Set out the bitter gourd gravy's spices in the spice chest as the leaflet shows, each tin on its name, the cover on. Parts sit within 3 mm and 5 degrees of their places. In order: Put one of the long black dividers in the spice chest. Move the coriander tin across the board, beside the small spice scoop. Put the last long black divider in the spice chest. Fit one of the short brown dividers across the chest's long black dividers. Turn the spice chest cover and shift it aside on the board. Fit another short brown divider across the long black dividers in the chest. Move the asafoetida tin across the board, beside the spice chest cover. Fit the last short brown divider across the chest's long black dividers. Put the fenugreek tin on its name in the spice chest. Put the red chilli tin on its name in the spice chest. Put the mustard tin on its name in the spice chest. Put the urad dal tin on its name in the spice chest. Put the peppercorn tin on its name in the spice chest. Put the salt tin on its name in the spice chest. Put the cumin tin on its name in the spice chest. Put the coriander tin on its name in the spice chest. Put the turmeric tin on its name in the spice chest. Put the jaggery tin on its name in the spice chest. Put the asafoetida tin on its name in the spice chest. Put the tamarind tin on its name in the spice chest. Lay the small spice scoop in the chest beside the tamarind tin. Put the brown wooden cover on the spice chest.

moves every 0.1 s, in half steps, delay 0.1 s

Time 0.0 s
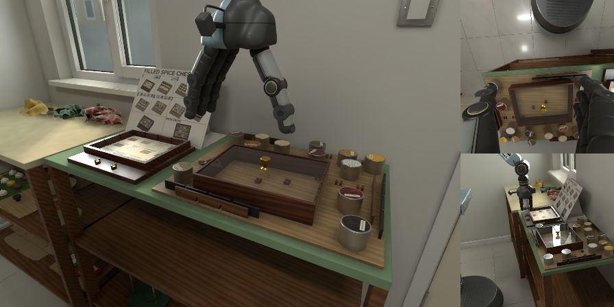C524 R504528366501600501419500559152t500408676i530590678m500590678r470590678e445378308

hold
B505500498
B516500494
B532500489
B545499484
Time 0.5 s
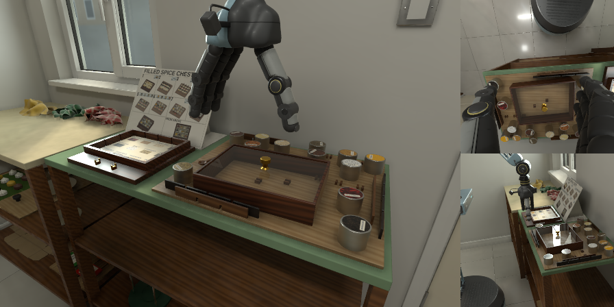C524 R509528369501600501420500560152t500408676i530590678m500590678r470590678e450378312

B553499481
B556499481
B553499482
B545499484
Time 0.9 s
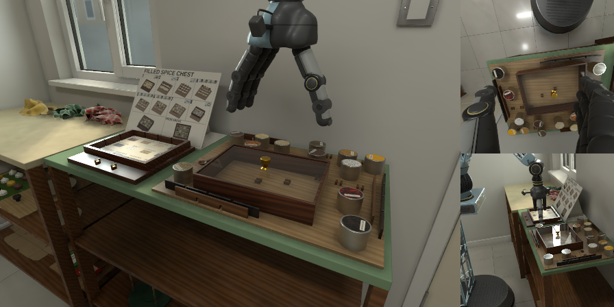C524 R528528380501600500423500564152t500408676i530590678m500590678r470590678e465378326

B532500490
B516500496
hold
hold
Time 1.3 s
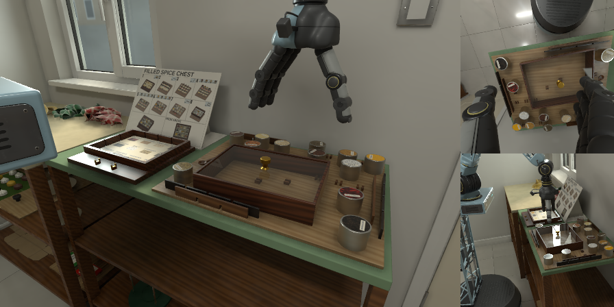C524 R535528383500600500425500566152t500408676i530590678m500590678r470590678e471378331

hold
hold
hold
hold
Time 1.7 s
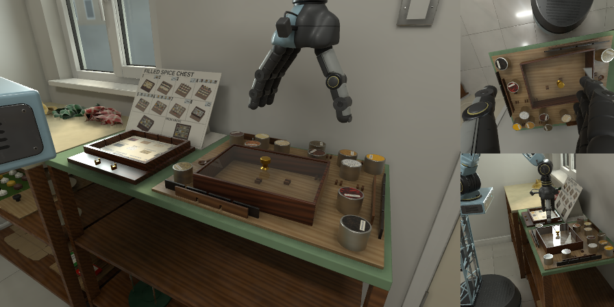C524 R535528383501600500425500566152t500408676i530590678m500590678r470590678e471378331

hold
hold
Ri500504498r500504498
Ri500515493r500515493
Ri500524487r500524487
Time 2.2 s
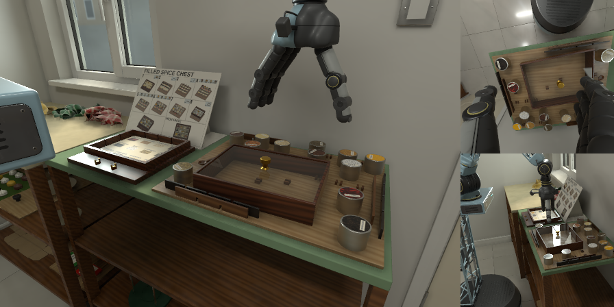C524 R535528383501600501425500566152t500408676i530595676m500590678r470595676e471378331

Ri500527483r500527483
Ri500521485r500521485
hold
hold
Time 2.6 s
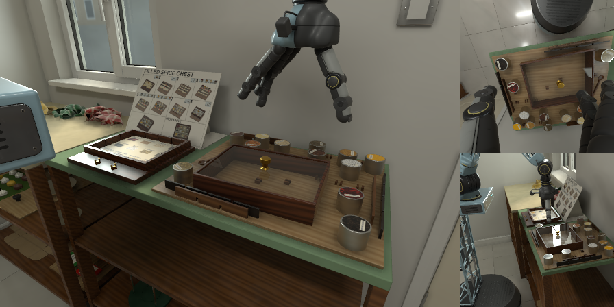C524 R535528383501600501425500566152t500407676i530622659m500590678r470622659e471378331

hold
R504502498500506500500t500501500m500499500
R508506496500514500500t500504500m500496500
R512510494500524500500t500508500m500492500
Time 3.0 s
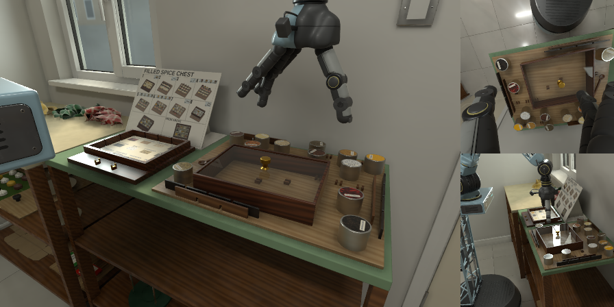C524 R535528383501600501427500568152t500408676i530625657m500589678r470625657e471378331

R517512492502534501500t500510500m500491500
R523516487502546501500t500511499m500490499
R529522483502554501500t500509499m500490499
R530524484502558501500t500507500m500490500
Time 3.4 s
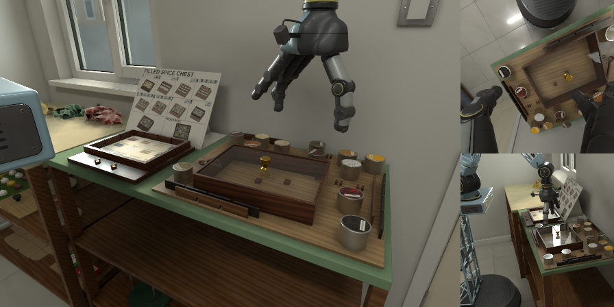C524 R540532380500600502453498589130t500422676i530625657m500575678r470625657e474380333

R530524484502560501500t500506500m500490500
R531522483503560499500t500506500m500489500
R531524483503560499500t500507500m500489500
R530524484501560498500t500508500m500489500
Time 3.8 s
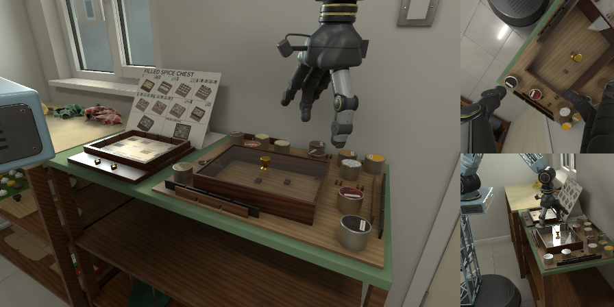C524 R547537377500600504497496600110t500429676i530625657m500562678r470625657e479383336

R530524484501560498500t500508499m500489500
R530524484503560499500t500508500m500488500
R531524483503560499500t500509500m500488500
R531522483501558498500t500509500m500488500
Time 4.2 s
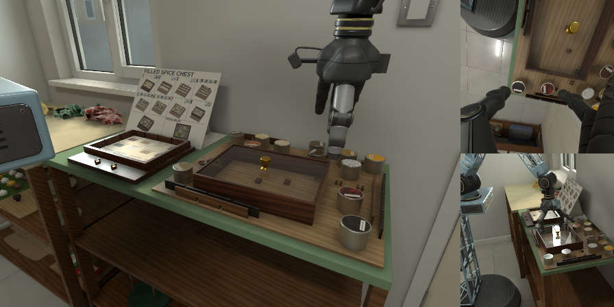C524 R554542373502600505541495591088t500437676i530625657m500548678r470625657e482387340

R530522484501558498500t500509500m500488500
R530522484502560497500t500509500m500488500
R530524484501560496500t500509500m500489500
R529524483499560497500t500510500m500489500
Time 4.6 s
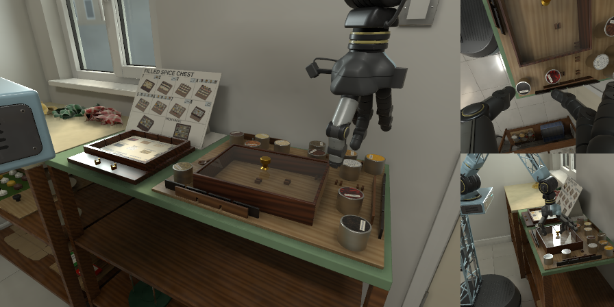C524 R560547370505600505576493564064t500447676i530625657m500534678r470625657e485390345

R529524486499560497500t500511500m500489500
R530524484501560496500t500512500m500488500
R530524484501558496500t500512500m500489500
R530522484501558496500t500512500m500495500
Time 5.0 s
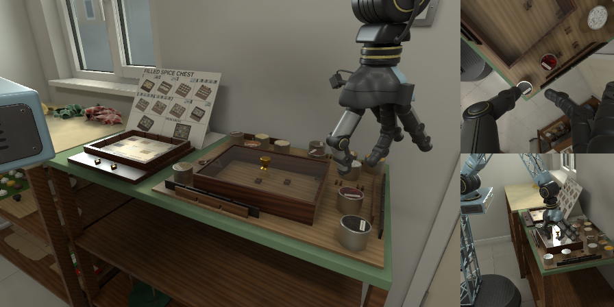C524 R567552367509600502596491525038t500460676i530625657m500521678r470625657e488395352

R530524484499560497500t500512500m500496500
R530526484498560496500t500512500
R531530487498560496500t500512500
R531540487498558496500t500503499m500495499
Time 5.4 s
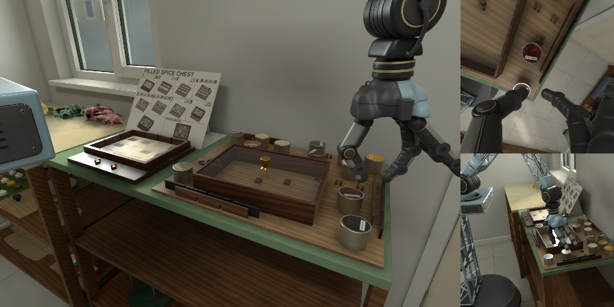C524 R573558363510599498597489480021t500473676i530625657m500517678r470625657e491402361

R529550483498554496500t500512495i500497502m500481492r500497502
R521556488498540496500t500503500i500499500m500501500r500499500
R512552494499524497500t500503501i500501499r500501499
R504536498t500500502m500510504
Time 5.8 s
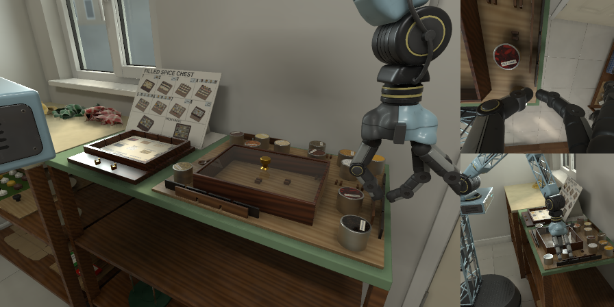C524 R578569361510599494587488452010t500479675i530623658m500513677r470623658e496412369

R501520498t500505498i500499501m500492497r500499501
R500508500t500501500i500500501m500501500r500500501
Rm500503501
R500502500t500499501i500501499r500501499
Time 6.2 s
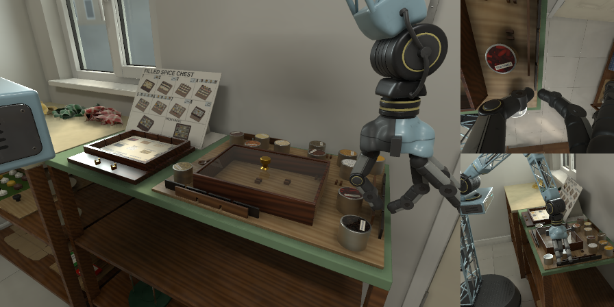C524 R578572361511599494586487451007t500481675i530625657m500512676r470625657e498414369

R500502500
hold
Ri500503497r500503497
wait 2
R502506501500502500500
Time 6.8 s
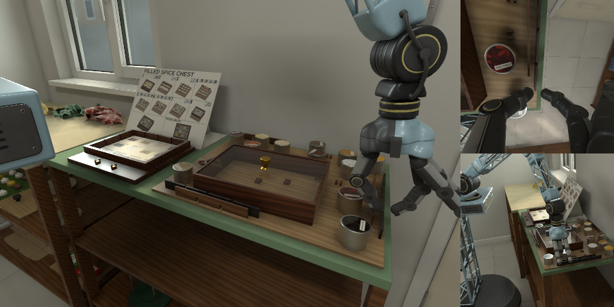C524 R578572361511599494586487451013t500481676i530622659m500517678r470622659e498414369

R503514502
R503526502
R503534502
R503536502
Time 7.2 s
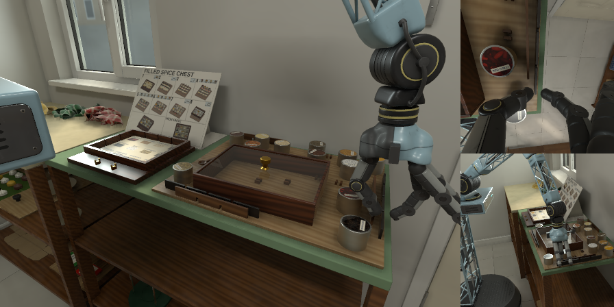C524 R579577361511599494586488451013t500481676i530622659m500517678r470622659e500418370

R502536501
R500528500
R500516500t500501500i500503498m500498500r500503498
R500506500t500504500m500495500
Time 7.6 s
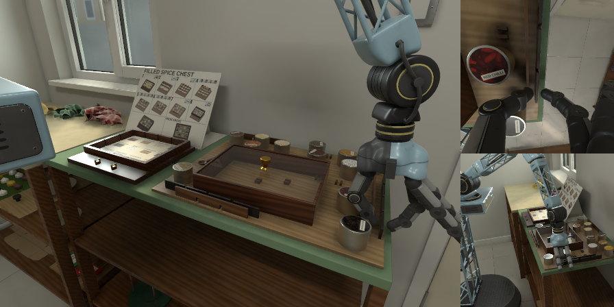C524 R579583361511599494586488451013t500481676i530623659m500517678r470623659e503422370

R500504500m500495500
Rt500504500m500495500
Rt500504500m500495500
Rt500504500m500495500
